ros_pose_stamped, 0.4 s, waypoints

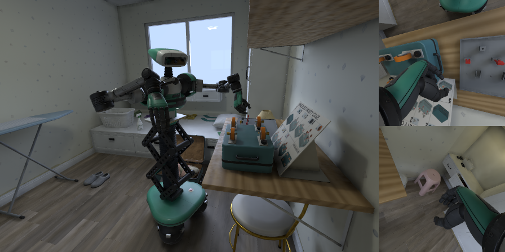R 423 -490 1116, 1 1 -100, 82 -57 0, 42, tips 15 18 125, 21 75 125, 4 76 125, -12 76 122, -28 78 109. L 557 146 1064, 64 47 -61, 25 63 74, 14, tips 15 -26 124, 15 -67 125, 6 -44 75, -10 -40 66, -21 -39 59. Base. Camera 926 -1003 1336, -56 77 -30, 81 58 -4
right_pose: {position: {x: 0.4228, y: -0.4901, z: 1.1162}, orientation: {x: -0.886, y: -0.464, z: -0.006, w: 0.002}}
right_gripper: {position: 0.0420}
right_thumb: {thumb_x: 0.0150, thumb_y: 0.0183, thumb_z: 0.1245}
right_index: {index_x: 0.0210, index_y: 0.0748, index_z: 0.1248}
right_middle: {middle_x: 0.0041, middle_y: 0.0758, middle_z: 0.1250}
right_ring: {ring_x: -0.0124, ring_y: 0.0763, ring_z: 0.1218}
right_little: {little_x: -0.0276, little_y: 0.0778, little_z: 0.1091}
left_pose: {position: {x: 0.5569, y: 0.1458, z: 1.0635}, orientation: {x: 0.251, y: 0.861, z: 0.352, w: 0.267}}
left_gripper: {position: 0.0145}
left_thumb: {thumb_x: 0.0152, thumb_y: -0.0260, thumb_z: 0.1239}
left_index: {index_x: 0.0154, index_y: -0.0673, index_z: 0.1252}
left_middle: {middle_x: 0.0063, middle_y: -0.0436, middle_z: 0.0746}
left_ring: {ring_x: -0.0102, ring_y: -0.0400, ring_z: 0.0662}
left_little: {little_x: -0.0212, little_y: -0.0393, little_z: 0.0593}
base: {forward: 0.0000, left: 0.0000, turn_left: 0.000}

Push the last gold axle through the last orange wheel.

right_pose: {position: {x: 0.4228, y: -0.4900, z: 1.1163}, orientation: {x: -0.886, y: -0.464, z: -0.005, w: 0.002}}
right_gripper: {position: 0.0421}
right_thumb: {thumb_x: 0.0150, thumb_y: 0.0187, thumb_z: 0.1238}
right_index: {index_x: 0.0210, index_y: 0.0750, index_z: 0.1248}
right_middle: {middle_x: 0.0041, middle_y: 0.0759, middle_z: 0.1250}
right_ring: {ring_x: -0.0125, ring_y: 0.0765, ring_z: 0.1217}
right_little: {little_x: -0.0275, little_y: 0.0776, little_z: 0.1091}
left_pose: {position: {x: 0.5249, y: 0.2428, z: 1.0301}, orientation: {x: 0.123, y: 0.947, z: 0.211, w: 0.209}}
left_thumb: {thumb_x: 0.0154, thumb_y: -0.0259, thumb_z: 0.1239}
left_index: {index_x: 0.0153, index_y: -0.0674, index_z: 0.1252}
left_middle: {middle_x: 0.0067, middle_y: -0.0437, middle_z: 0.0741}
left_ring: {ring_x: -0.0103, ring_y: -0.0398, ring_z: 0.0659}
left_little: {little_x: -0.0209, little_y: -0.0393, little_z: 0.0593}
base: {forward: -0.0001, left: 0.0001, turn_left: 0.000}
